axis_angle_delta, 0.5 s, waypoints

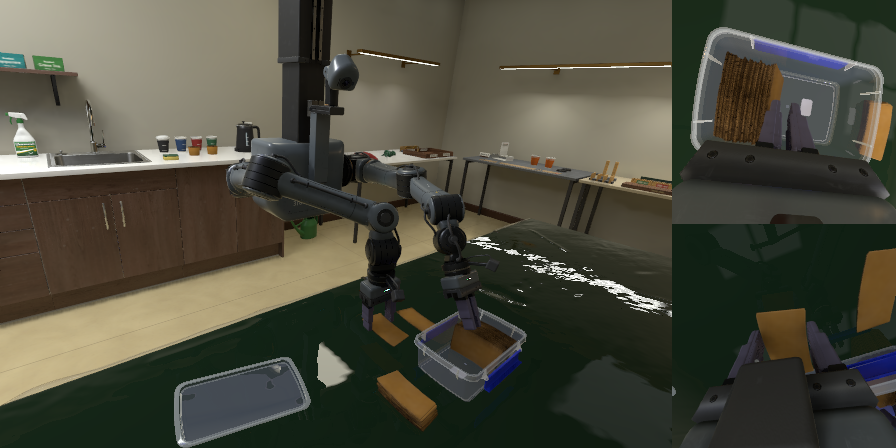R 563 -125 57, 0 8 -100, 15 99 8, 60. L 749 1 106, 51 -5 -86, 0 -100 6, 12. Base. Camera 1078 -737 606, -71 61 -34, 63 77 6

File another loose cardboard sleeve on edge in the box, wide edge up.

right position: 1.6 2.6 2.9; rotation: 0.23 0.16 -0.96 50.1; gripper: 5.8
left position: -2.0 0.3 3.8; rotation: -0.99 -0.04 -0.15 4.6
base: 0.0 0.0 0.0
